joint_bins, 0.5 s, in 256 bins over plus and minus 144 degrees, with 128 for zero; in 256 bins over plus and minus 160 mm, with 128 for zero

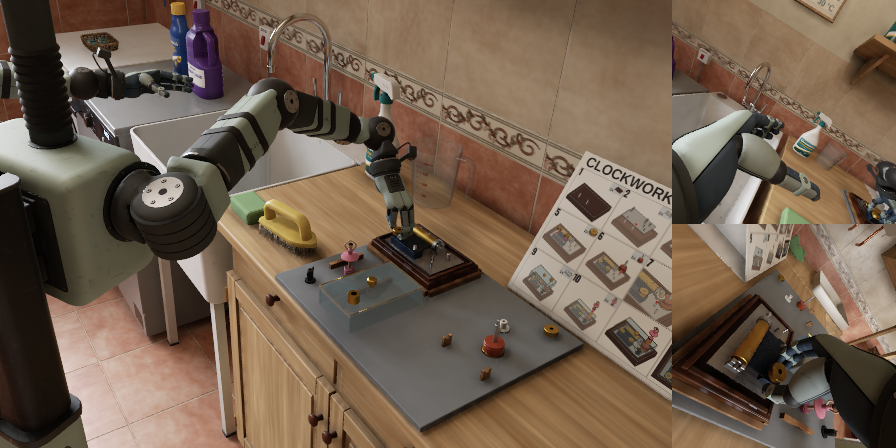R joints 110 -7 -18 57 38 -73 89, 554 -356 73, 0 0 -100, -61 -80 1, 31, tips 13 18 104, 20 62 105, 5 62 105, -9 34 52. L joints 142 74 28 116 -9 -7 1, 535 202 270, 19 -97 -15, -98 -19 1, 81, tips 13 10 103, 18 -89 104, 3 -89 105, -11 -90 102. Torso joints 737. Base. Camera -514 -808 761, 75 42 -51, 50 -86 3

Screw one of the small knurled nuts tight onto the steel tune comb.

143 126 129 159 110 171 105 96 128 128 128 128 128 128 128 127 128 128 128 129 128 128 128 128 128 128 128 255 128 128 128 128 128 128 128 128 128 128 128 128 128 128 128 128
